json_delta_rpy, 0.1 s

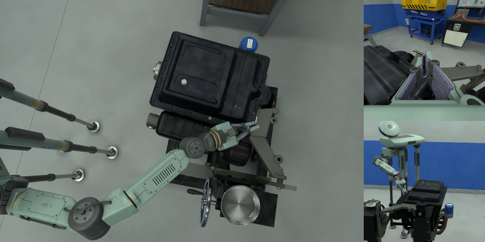R 511 830 1017, 23 92 -32, 97 -24 -1, 4. Camera 476 552 1885, -14 9 -99, 56 83 0

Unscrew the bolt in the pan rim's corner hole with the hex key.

{"arm": {"position": {"x": -1.0, "y": 0.2, "z": -2.0}, "rotation": {"roll": -0.1, "pitch": 0.2, "yaw": 2.9}, "grip": 0.00}}
